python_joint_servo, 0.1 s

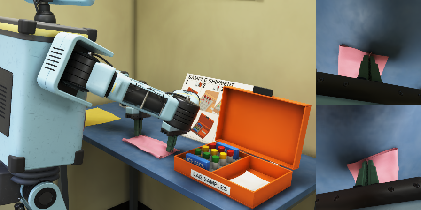R joints 70 33 -79 84 77 -81 -41, 460 -161 20, -13 14 -98, -99 0 13, 3. L joints 76 19 -86 77 80 -79 -32, 461 57 23, -13 -13 -98, 99 1 -13, 3. Torso joints 511. Base. Camera -535 -1215 636, 63 72 -28, 76 -65 2
right.servo_j([1.225, 0.568, -1.373, 1.463, 1.351, -1.420, -0.707])
right.gripper.move(0.003)
left.servo_j([1.318, 0.324, -1.503, 1.341, 1.390, -1.376, -0.551])
left.gripper.move(0.003)
torso.move(0.511)
base.move(0.000, 0.000, 0.000)

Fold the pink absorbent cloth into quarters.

right.servo_j([1.225, 0.566, -1.374, 1.457, 1.350, -1.420, -0.710])
left.servo_j([1.315, 0.317, -1.505, 1.323, 1.391, -1.378, -0.561])
left.gripper.move(0.004)
